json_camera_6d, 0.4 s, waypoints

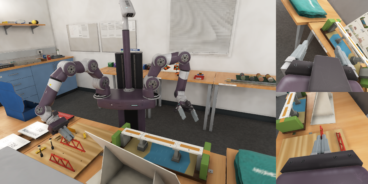R -361 246 890, 75 64 -16, -46 33 -83, 5. L 339 170 1077, 14 69 -71, -90 -21 -38, 94. Base. Camera 651, -3 -94 -35
{"right": {"position": [-0.361, 0.246, 0.890], "rotation": [0.481, -0.692, -0.538, -0.457, 0.326, -0.828], "gripper": 0.005}, "left": {"position": [0.339, 0.170, 1.077], "rotation": [0.408, -0.691, -0.597, -0.903, -0.208, -0.377], "gripper": 0.094}, "base": [0.000, 0.000, 0.000]}

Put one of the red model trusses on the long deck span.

{"right": {"position": [-0.321, 0.164, 0.874], "rotation": [0.479, -0.695, -0.536, -0.451, 0.329, -0.830], "gripper": 0.000}, "left": {"position": [0.339, 0.170, 1.077], "rotation": [0.408, -0.691, -0.597, -0.903, -0.208, -0.376], "gripper": 0.094}, "base": [0.000, 0.000, 0.000]}
